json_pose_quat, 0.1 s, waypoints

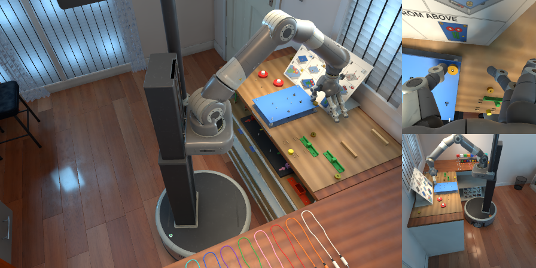R 637 250 881, 1 -2 -100, 49 -87 3, 90, tips 0 -61 176, 30 123 159, 0 53 178, -30 124 157. Base. Camera 85 -848 1955, -4 65 -76, 100 1 -5
{"arm": {"position": [0.637, 0.250, 0.881], "rotation": [0.013, 0.967, 0.253, 0.003], "gripper": 0.090, "thumb": [0.000, -0.061, 0.176], "index": [0.030, 0.123, 0.159], "middle": [0.000, 0.053, 0.178], "ring": [-0.030, 0.124, 0.157]}, "base": [0.000, 0.000, 0.000]}

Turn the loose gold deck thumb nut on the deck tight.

{"arm": {"position": [0.651, 0.247, 0.881], "rotation": [0.009, 0.968, 0.251, 0.004], "gripper": 0.076, "thumb": [0.000, -0.056, 0.176], "index": [0.030, 0.125, 0.156]}, "base": [0.000, 0.000, -0.001]}
